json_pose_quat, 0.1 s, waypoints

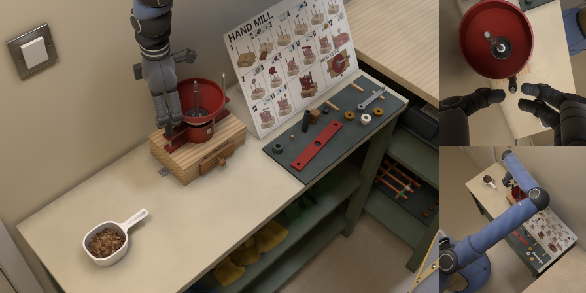R 795 -102 207, -2 1 -100, -80 60 2, 24, tips 0 -24 158, 15 23 160, -15 21 159. Base. Camera 243 515 1095, 34 -53 -78, -84 -55 0
{"arm": {"position": [0.795, -0.102, 0.207], "rotation": [0.006, 0.445, -0.895, -0.010], "gripper": 0.024, "thumb": [0.000, -0.024, 0.158], "index": [0.015, 0.023, 0.160], "middle": [-0.015, 0.021, 0.159]}, "base": [0.000, 0.000, 0.000]}

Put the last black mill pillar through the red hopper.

{"arm": {"position": [0.795, -0.102, 0.209], "rotation": [0.006, 0.445, -0.895, -0.006], "gripper": 0.025, "thumb": [0.000, -0.025, 0.158], "middle": [-0.015, 0.022, 0.160]}}
